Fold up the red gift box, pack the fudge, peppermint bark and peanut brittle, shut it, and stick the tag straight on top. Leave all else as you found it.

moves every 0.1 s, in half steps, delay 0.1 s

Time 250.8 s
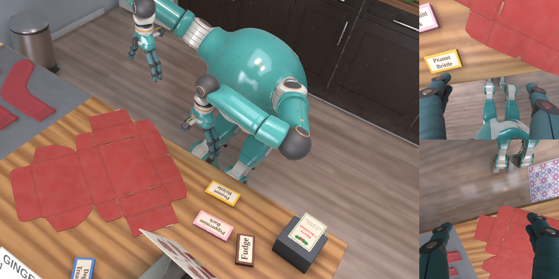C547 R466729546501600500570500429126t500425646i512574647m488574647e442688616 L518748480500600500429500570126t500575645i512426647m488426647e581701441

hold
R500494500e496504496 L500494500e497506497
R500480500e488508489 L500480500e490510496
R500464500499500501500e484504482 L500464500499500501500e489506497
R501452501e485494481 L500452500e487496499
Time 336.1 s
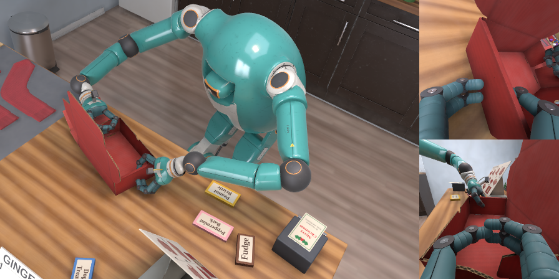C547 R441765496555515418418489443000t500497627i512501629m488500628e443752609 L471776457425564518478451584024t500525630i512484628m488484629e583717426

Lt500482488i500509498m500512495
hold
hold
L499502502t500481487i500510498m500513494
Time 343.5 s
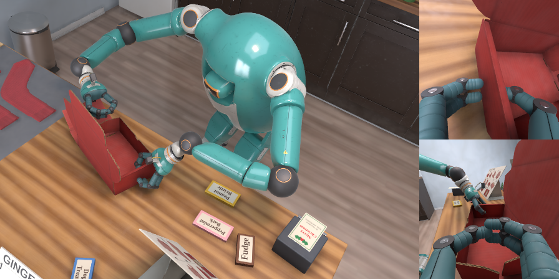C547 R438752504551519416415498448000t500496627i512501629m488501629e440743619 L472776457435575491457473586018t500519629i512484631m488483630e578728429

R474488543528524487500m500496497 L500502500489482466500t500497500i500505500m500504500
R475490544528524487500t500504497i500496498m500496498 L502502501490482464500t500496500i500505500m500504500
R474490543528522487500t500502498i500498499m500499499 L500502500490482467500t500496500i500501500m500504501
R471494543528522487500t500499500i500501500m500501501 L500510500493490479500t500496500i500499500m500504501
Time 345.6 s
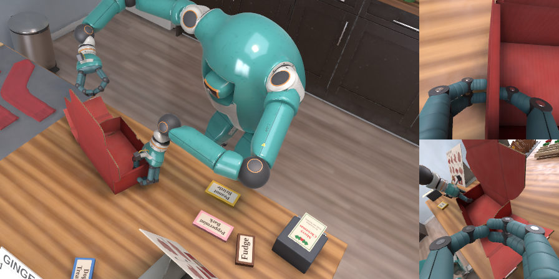C547 R423748524525550417406533492001t500489629i512507630m488508630e440712640 L473778457464590475439497579004t500512628i512491630m488490630e557726433

R460500535528524487500t500486501i500515500m500515500
R462500536530524488500i500509500
R462500536528522487500
R459502536527522488500
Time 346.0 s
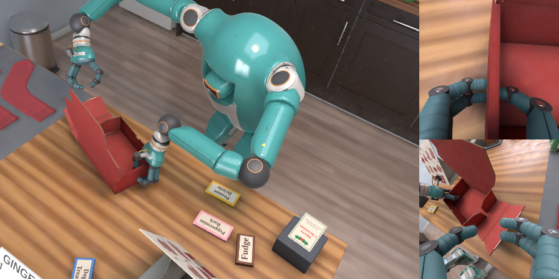C547 R415748532518565426410542515035t500473631i512525631m488525631e441703641 L473778457464590475439497579004t500512628i512491630m488490630e557726433

R459506536527524488500t500501499
R461512533528524487500t500501499
R470528525528522487500
R476542514529522489500
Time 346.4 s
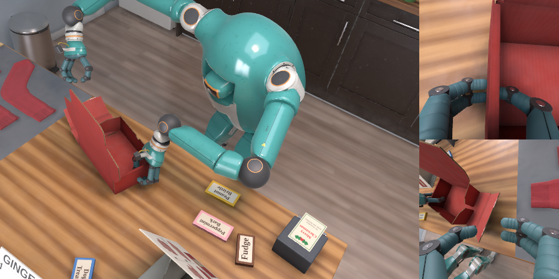C547 R406750540513578438420545539035t500473630i512526631m488526631e440700639 L473778457464590475439497579004t500512628i512491630m488490630e557726433

R483552505529522489500
R491556498527524488500e482516465
R497562495524520489500
R497566495520516490500
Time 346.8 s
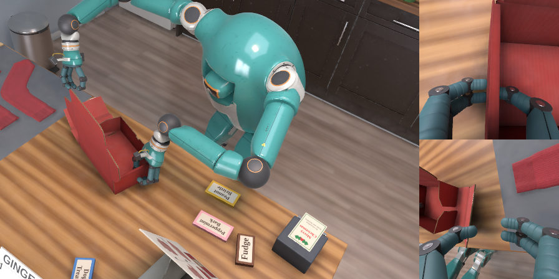C547 R404762541512588453432541560035t500473630i512526631m488526631e436703633 L473778457464590475439497579004t500512628i512491630m488490630e557726433

R498568496512510494500
R498556499
R500534500
hold
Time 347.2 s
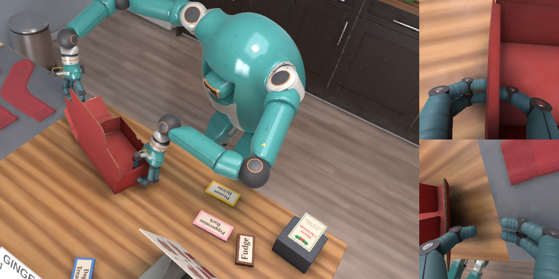C547 R403775541513591459437539567035t500473630i512526631m488526631e434709628 L473778457464590475439497579004t500512628i512491630m488490630e557726433

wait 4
R500498500
hold
hold
hold
R498504506509504507500 L500506500
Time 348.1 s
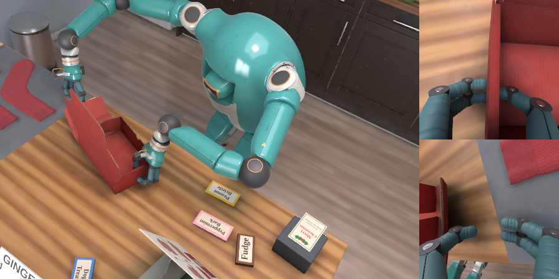C547 R403776541512590459437539567035t500473630i512526631m488526631e434710628 L473778457464590475439497579004t500512628i512491630m488490630e557726433

R497510510517508514500 L500512500
R499514512519510515500 L500516500
R501512508517508514500 L500520500
R511506489505504504500
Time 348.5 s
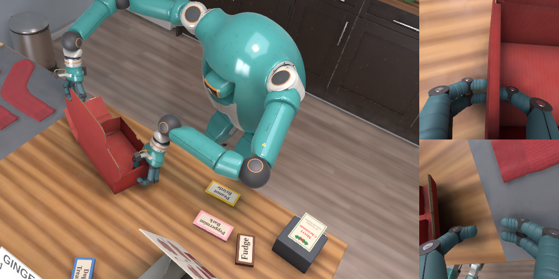C547 R403777543504595468438527573035t500473630i512526631m488526631e434709628 L472779457463589475439497579004t500512628i512491629m488490629e557726433

R524498466491498493500 L503520500
R526494464484496488500
R521494473483496486500
R517494478483496486500
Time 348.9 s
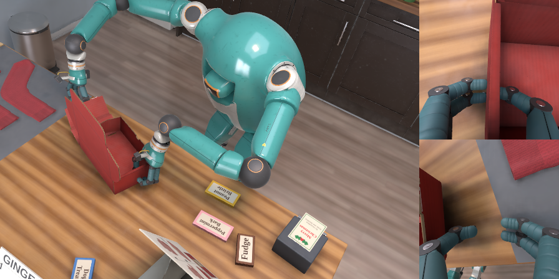C547 R407777538506593465439531573035t500473630i512526631m488526631e434710626 L472779457463589475439497579005t500512628i512490629m488490629e557726433

R517492475484496488500
R519492472481496485500
R523490467478494483500e500510500
R524490466478494483500
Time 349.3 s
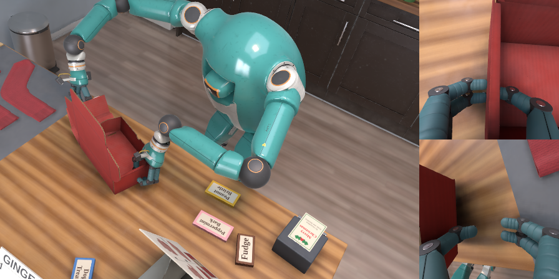C547 R411775533516587453441547566035t500473630i512526631m488526631e434712627 L472779457463589475439497579005t500512628i512490629m488490629e557726433

R523488467478496486500
R513492480485498490500
R503498492494498495500
Rt500499500
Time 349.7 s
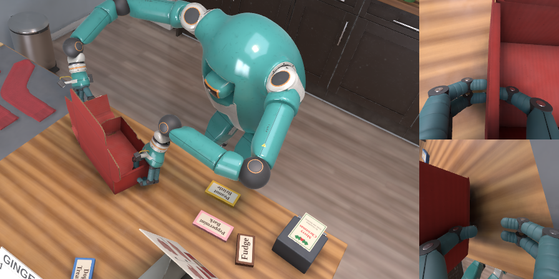C547 R416773527526577441445562556035t500473630i512526631m488526631e434715627 L472779457463589475439497579005t500512628i512490629m488490629e557726433

hold
R498500499
hold
R500502497
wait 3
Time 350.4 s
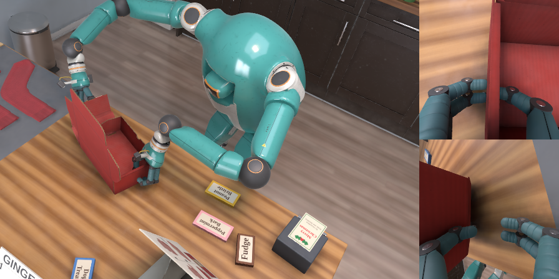C547 R416773526527576441445562555036t500473629i512526631m488526631e434716627 L472779457463589475439497579005t500512628i512490629m488490629e557726433

R512502481495498496500
R527500463489498491500
R533500455486496489500
R533498455484496488500
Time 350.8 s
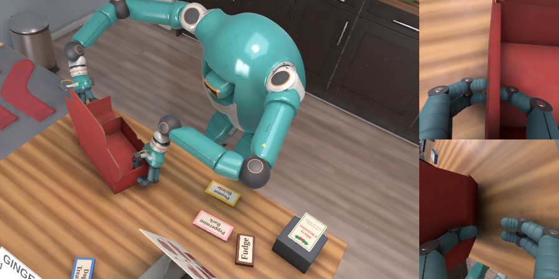C547 R420773521531572437447568551036t500473629i512526631m488526631e434718625 L472779457463589475439497579005t500512628i512490629m488490629e557726433

R536492452483496486500
R537482450483496486500
R532474456489498491500
R523474467
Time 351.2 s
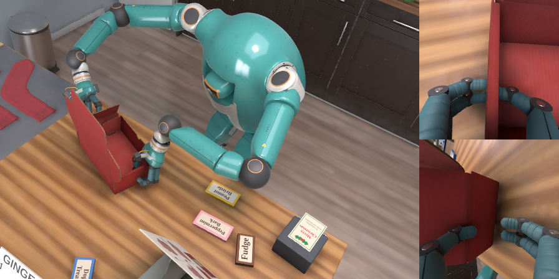C547 R428770511539560430453578541036t500473629i512526631m488526631e434725621 L472779457463589475439497579005t500512628i512490629m488490629e557726433

R512482481
hold
hold
hold
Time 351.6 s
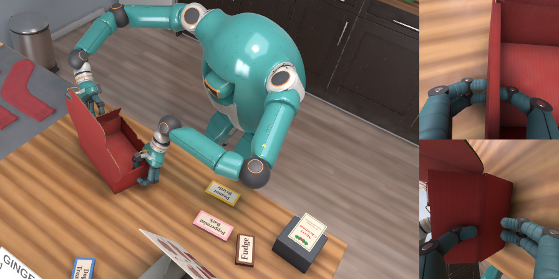C547 R430766508539560430453579540035t500473629i512526631m488526631e433724619 L472779457463589475439497579005t500512628i512490629m488490629e557726433

R503500492506502505500
R510500485514502511500
R512500481519502515500
R513502480520504513500t500499501
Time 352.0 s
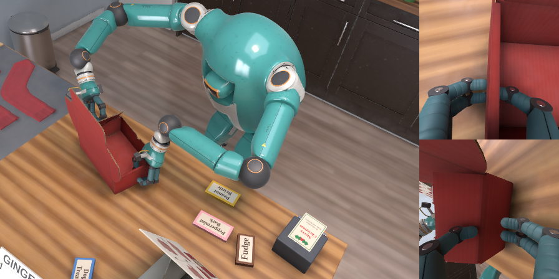C547 R432766507536566434449573545034t500474628i512526631m488526631e432722618 L472779457463589475439497579005t500512628i512490629m488490629e557726433

R514504478522504514500e489468466
R516506477525504517500t500496504
R517508475525506520500t500494506
R516514477525506520500t500493506
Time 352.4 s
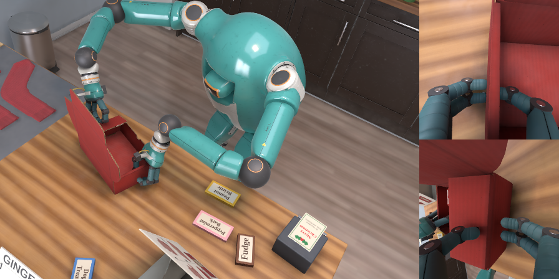C547 R434765503525579444443559557032t500477626i512526631m488526631e430715611 L472779457463589475439497579005t500512628i512490629m488490629e557726433

R508518486526506518500t500493506
R501520493526506518500
R499522494525506520500
R499522494525506520500t500499501
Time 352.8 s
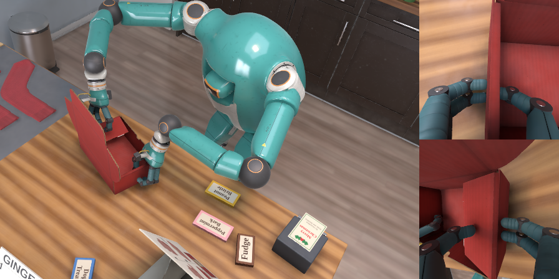C547 R435768501512590459439539569039t500469632i512526631m488526631e429711601 L472779457463589475439497579005t500512628i512490629m488490629e557726433

R500522497525506520500t500500499i500497499m500497499
R498522499522506517500t500501498
R498518499503500515500
R500510500481494511500t500501499e498502534
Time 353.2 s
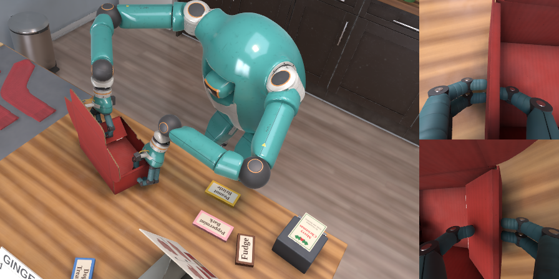C547 R435772501498596473437520575038t500469631i512525630m488525630e429710592 L472779457463589475439497579005t500512628i512490629m488490629e557726433

R502508504469490507500t500502499
R505508504468488505500i500498500
R505508504469488504500
R505508504468488505500
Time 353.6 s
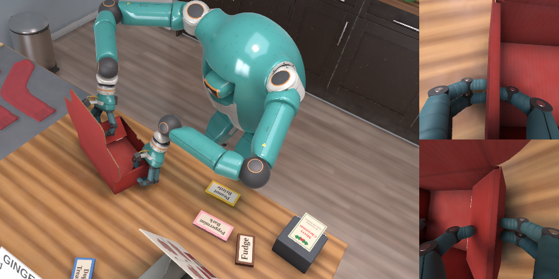C547 R435772501495588453431531565038t500469630i512525630m488524630e429711601 L472779457463589475439497579005t500512628i512490629m488490629e557726433

R505508504468488505500
R506508502468488505500
R506508502468488505500
R506510502468486505500
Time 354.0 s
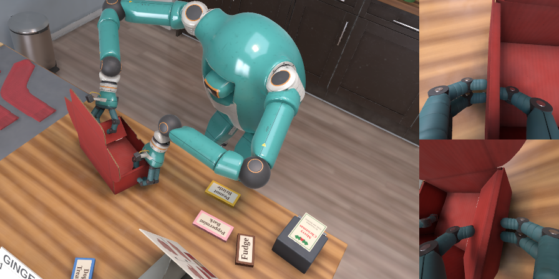C547 R436772502496574433425542551039t500469630i512525630m488525630e430714613 L472779457463589475439497579005t500512628i512490629m488490629e557726433

R506510502468486505500
R507512501469488504500
R507520501480492502500
R507530498
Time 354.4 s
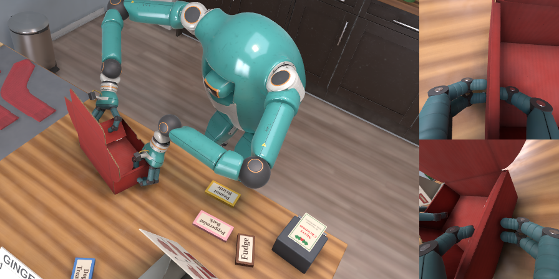C547 R436773503499558418420548535039t500469630i512525630m488525629e433718622 L472779457463589475439497579005t500512628i512490629m488490629e557726433

R508532493501502506500
R506528492503508510500t500501500
R506526492504510511500
R505528491505510509500
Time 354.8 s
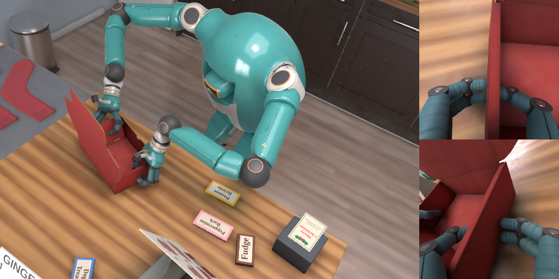C547 R436777503492557419418543538038t500469630i512525629m488524629e434725623 L472779457463589475439497579005t500512628i512490629m488490629e557726433

R505534491505510509500
R505536491503510510500e519564492
R506536492
R505536494500504503500
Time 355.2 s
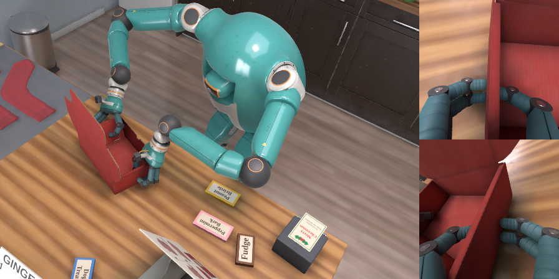C547 R436778502484559421418537545038t500469630i512525630m488524629e436731622 L472779457463589474439497579005t500512628i512490629m488490629e557726433

Rm500498501
hold
hold
R503514500496492489500e506506512
R501494506493484479500e497472520
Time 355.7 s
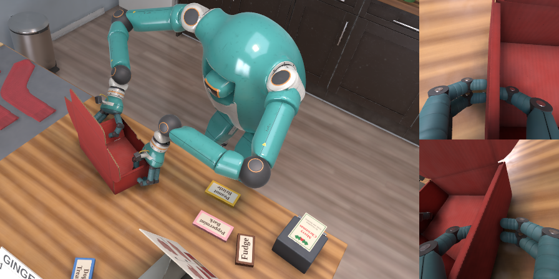C547 R436778502483560422418536545038t500469630i512525630m488524629e436732621 L472779457463589475439497579005t500512628i512490629m488490629e557726433

R499490504492488484500
Ri500497499
R498496499t500503498m500497499
Rt500504498i500496499m500496499
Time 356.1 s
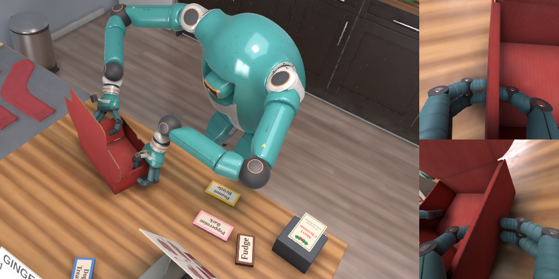C547 R436776503496559420420546538039t500468631i512525630m488525630e435727623 L472779457463589475439497579005t500512628i512490629m488490629e557726433

R498500499499498494500t500505498
R498502499501496488500i500496499m500496499
R500500500501494486500t500508497i500493498m500492498
R500500500502494484500i500492498
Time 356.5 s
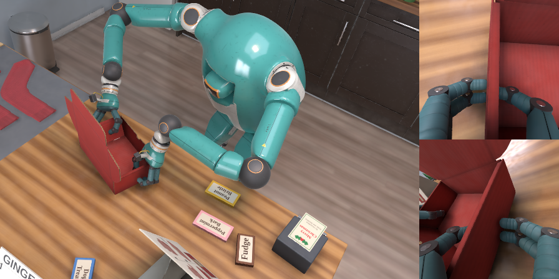C547 R436776503499559420421549537037t500470630i512524630m488524630e435725623 L472779457463589475439497579005t500512628i512490629m488490629e557726433

R500500500502494484500t500507497m500491498
R500498497501494486500t500506497i500493498
R501498496500496490500t500507497i500493499m500492498
Rt500508497i500493499m500491498
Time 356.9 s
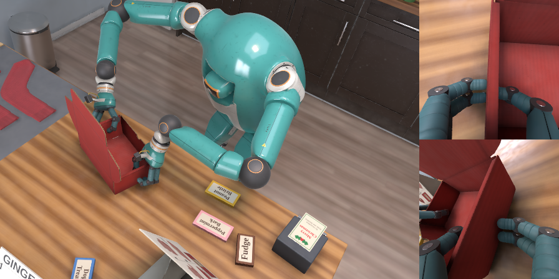C547 R435776504508560421425556535030t500473629i512520629m488521629e433720622 L472779457463589475439497579005t500512628i512490629m488490629e557726433

Rt500508496m500491497
Rt500509496
R504500495498498499500t500509495i500492498m500490496
hold
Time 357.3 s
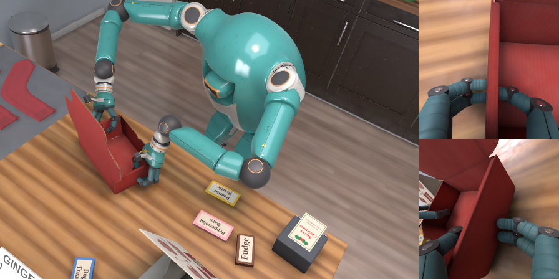C547 R435776504509560421425557534029t500473630i512520629m488520630e433720622 L472779457463589475439497579005t500512628i512490629m488490629e558726433

Rt500510495
R504502495500498497500
R504500495500496490500t500511494i500491497m500489496
R502500494501494483500
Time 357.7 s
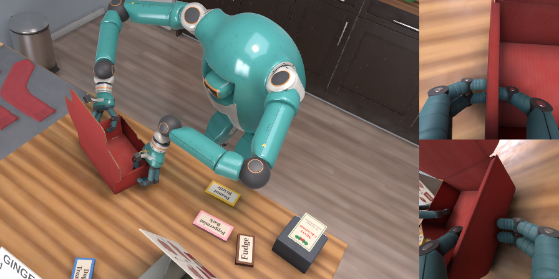C547 R435776504510560421426557534028t500474630i512519629m488519629e433720622 L472779457463589475439497579005t500512628i512490629m488490629e558726433

R502498494500494480500t500512493i500491497
R502498494499494479500
R502498494500492477500t500514491i500492499
R502496494500492477500
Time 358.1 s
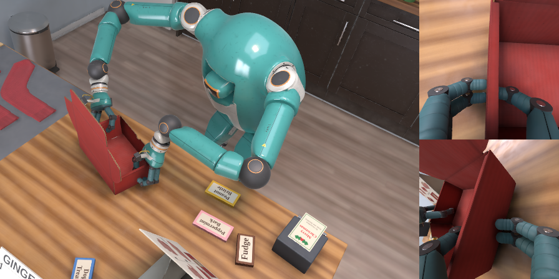C547 R435776504521559422433566533027t500473631i512517627m488518627e433722621 L472779457463589475438497579005t500512628i512490629m488490629e558726433

R502496494499494476500t500516489m500491498
R501496496497494478500
R502498494498496483500t500518488i500493501m500490499
R502498494
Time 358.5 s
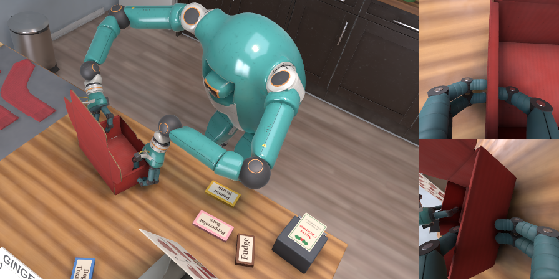C547 R435776504531557424440574531027t500472632i512516626m488517626e434726620 L472779457463589475438497579005t500512628i512490629m488490629e558726433

Rt500519486
R504496495497498495500
Rt500520484i500492501
hold
R502498494498500496500
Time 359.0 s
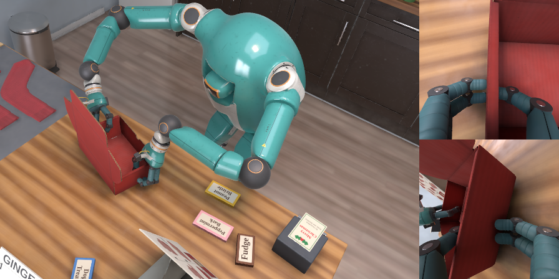C547 R435776504532557424441574531026t500472632i512516626m488516626e434726619 L472779457463589475438497579005t500512628i512490629m488490629e558726433

R503500492506504505500e492474491
R505502491516510515500t500519485i500494502m500493501e485450483
R504502488522514520500t500517486
R506502487522514520500t500514488i500494500m500493500
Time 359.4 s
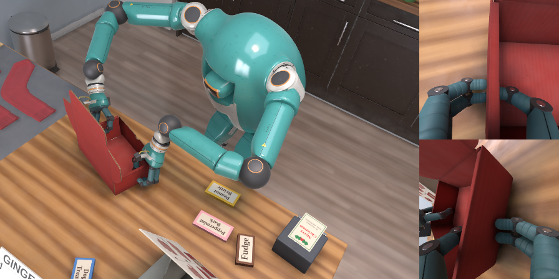C547 R435777503522567429436565541025t500475630i512518629m488517628e432720618 L472779457463589475438497579005t500512628i512490629m488490629e558726433

R506502487521514522500t500509492i500496500m500495500
R504506488521514522500t500504496i500498501m500497501
R503508487521512522500t500501499i500500501m500499502
R501510486523514523500t500498501
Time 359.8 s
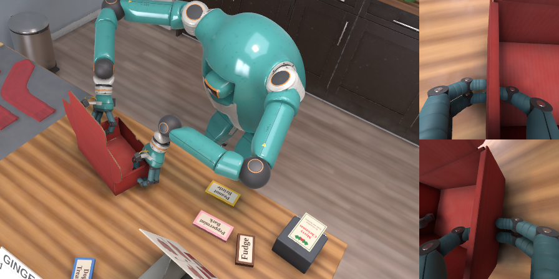C547 R435777503502581441432544558022t500478626i512518630m488518629e430712611 L473779457463589474438497578005t500512628i512490629m488490629e557726433

R500510487523514526500t500497502m500500501
R499510489523514526500t500497502
R497510490524514524500t500497502i500500499m500499500
R496506492523514523500
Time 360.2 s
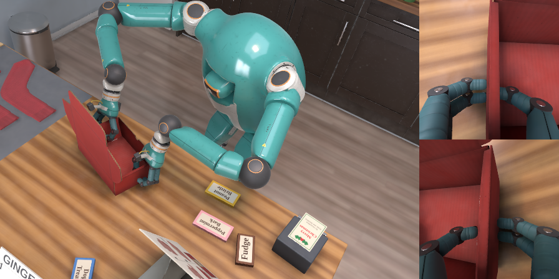C547 R435779501482588457432521570027t500475628i512519631m488520630e429712600 L473779457463589474438497578005t500512628i512490629m488490629e557726433

R498504493513510516500
R497502495505504507500
Rt500499500i500499500m500499500
hold
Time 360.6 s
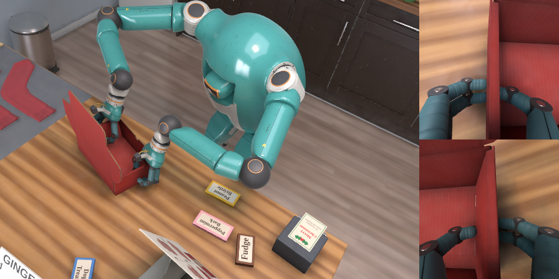C547 R434779501472590466434508575030t500473629i512520630m488520630e429713592 L473779457463589474438497578005t500512628i512490629m488490629e557726433

Rt500501500i500498500m500498499
R496502499t500508498i500493498m500493497
R494502501497498500500t500516494i500487495m500487494
R493502502497498498500t500520491i500484492m500483492
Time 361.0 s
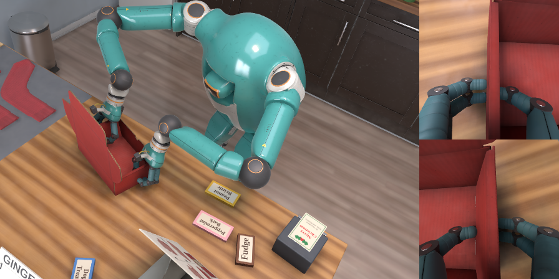C547 R434779501472590466434508575026t500475628i512518630m488519630e429713592 L473779457463589474438497578005t500512628i512490629m488490629e557726433

R496500502495498496500t500515493
R496500502497498498500t500517491i500483492m500483492e499492512
R495500503497498498500t500517491m500483492
R495500503497498498500t500515493i500485493m500485493
